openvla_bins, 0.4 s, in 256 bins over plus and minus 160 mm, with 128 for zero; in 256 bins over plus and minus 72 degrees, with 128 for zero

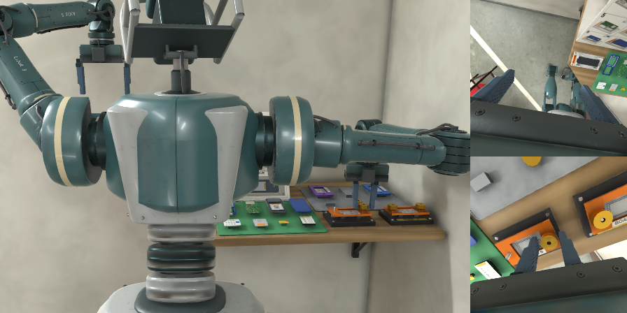R 359 133 1215, 0 97 24, 99 3 -12, 34. L -357 -183 1196, -1 97 23, 100 0 4, 110. Base. Camera 1312, 1 -97 -23

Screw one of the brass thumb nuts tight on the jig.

128 128 128 128 127 128 47 128 128 128 128 128 128 255 128 128 128
